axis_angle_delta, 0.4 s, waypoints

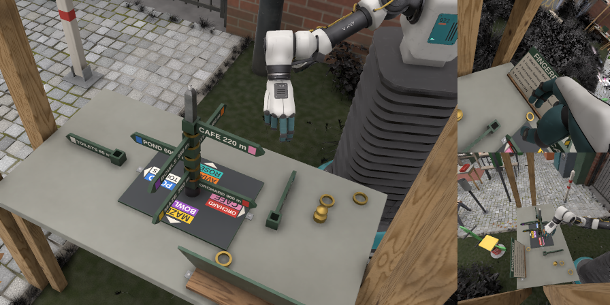R 527 -496 370, 4 8 -100, 99 11 4, 42, tips 15 19 124, 24 76 125, 6 75 125, -10 40 66, -21 39 60. Base. Camera 1387 -584 1187, -68 -4 -73, -11 99 4

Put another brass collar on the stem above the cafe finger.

position: -3.4 11.9 -9.1; rotation: 0.53 0.33 0.78 18.9; gripper: 4.2; thumb: 0.0 0.0 0.0; index: 0.0 0.0 0.0; middle: 0.0 0.0 0.0; ring: 0.0 0.0 0.0; little: 0.0 0.0 0.0
base: 0.0 0.0 0.0
